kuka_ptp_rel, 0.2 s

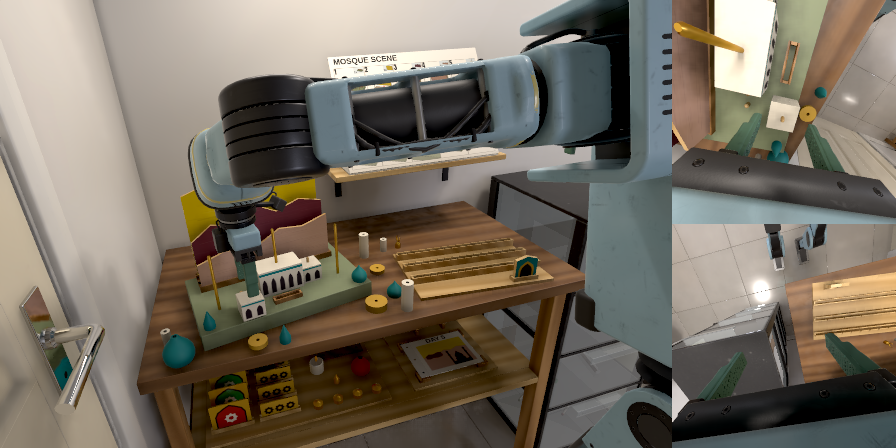R joints 100 38 -82 125 -86 97 -93, 341 -132 279, 0 0 -100, 0 100 0, 110. L joints 85 88 -96 84 -89 68 -83, 339 631 110, 0 0 -100, -98 -17 0, 62. Torso joints 505. Base. Camera -337 633 513, 88 -23 -41, -28 -96 -5

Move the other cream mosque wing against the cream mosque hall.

R: PTP_REL {A1 0.00, A2 -0.05, A3 -0.01, A4 -0.07, A5 -0.01, A6 0.01, A7 -0.02}
L: PTP_REL {A1 -0.55, A2 -0.49, A3 -0.28, A4 -0.71, A5 0.28, A6 -0.79, A7 -0.06}
